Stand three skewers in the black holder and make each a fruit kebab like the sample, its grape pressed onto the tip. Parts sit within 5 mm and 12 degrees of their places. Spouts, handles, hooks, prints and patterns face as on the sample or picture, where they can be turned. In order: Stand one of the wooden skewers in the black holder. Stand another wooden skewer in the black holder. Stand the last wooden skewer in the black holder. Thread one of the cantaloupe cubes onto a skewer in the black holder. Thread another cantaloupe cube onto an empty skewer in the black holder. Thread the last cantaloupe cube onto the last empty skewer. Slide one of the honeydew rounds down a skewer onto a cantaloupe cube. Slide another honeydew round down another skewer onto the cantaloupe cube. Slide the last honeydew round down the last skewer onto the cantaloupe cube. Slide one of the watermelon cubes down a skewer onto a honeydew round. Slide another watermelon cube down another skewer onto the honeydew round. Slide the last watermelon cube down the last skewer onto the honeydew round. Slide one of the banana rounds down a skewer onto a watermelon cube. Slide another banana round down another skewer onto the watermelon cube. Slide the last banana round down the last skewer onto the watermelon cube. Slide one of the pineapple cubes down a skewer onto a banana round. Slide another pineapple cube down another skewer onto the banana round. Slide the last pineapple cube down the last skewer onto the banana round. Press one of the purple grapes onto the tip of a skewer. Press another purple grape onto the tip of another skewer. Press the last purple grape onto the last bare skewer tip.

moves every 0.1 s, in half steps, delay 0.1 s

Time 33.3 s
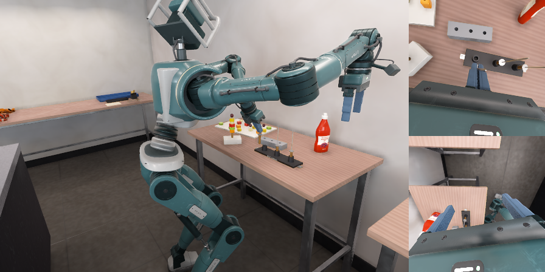C520 R611556428500600500430500429110e551522388 L564599528542587525552499415002e536521583

L535504521
L531508519
L519514513
L509516505501500498500
L504518501
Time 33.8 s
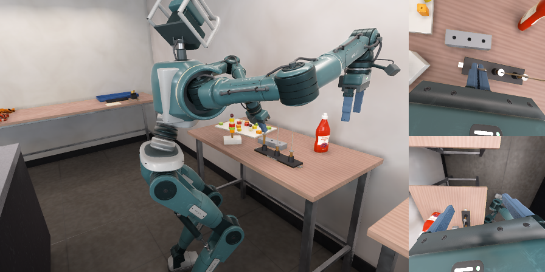C520 R611556428500600500430500429110e551522388 L571601533542587525552499415002e535522586

L500520500e505506493
L500524500
L500528500
L500532500
L500524500
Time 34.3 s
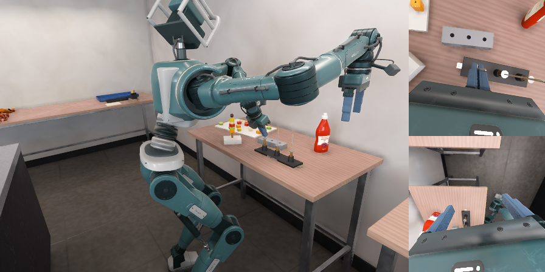C520 R611556428500600500430500429110e551522387 L571607533543587525552499415002e536526585

L500514500
L499512502
hold
hold
L500506500
L500502500499500502522
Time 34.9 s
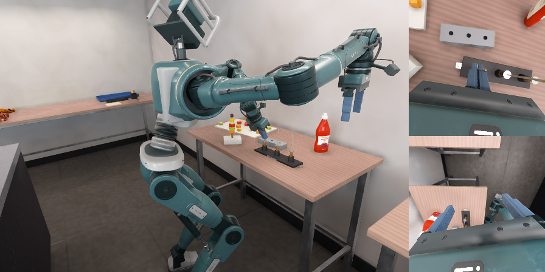C520 R610556428500600500430500429110e551522387 L571610533543586526553499415002e537528584

hold
L500500500
hold
hold
hold
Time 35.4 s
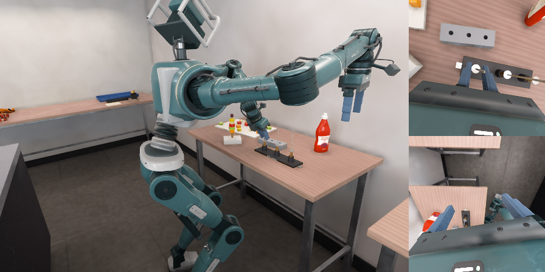C520 R611556428499600500430500429110e551522387 L571610533543587526553499415024e537528584

hold
hold
hold
L498496499
L494490498
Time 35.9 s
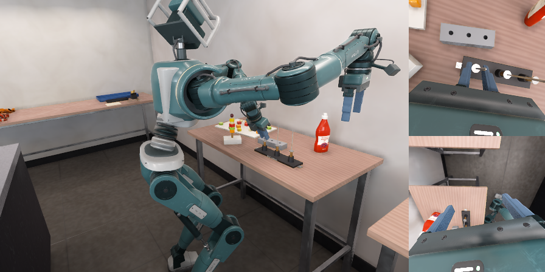C520 R611556428500600500430500429110e551522388 L571610533543587526553499415024e537527584

L482480496
L470472496
L459474509500498500500e492478512
L457484527499496502514e484480526
L475496553499494502500e474488544
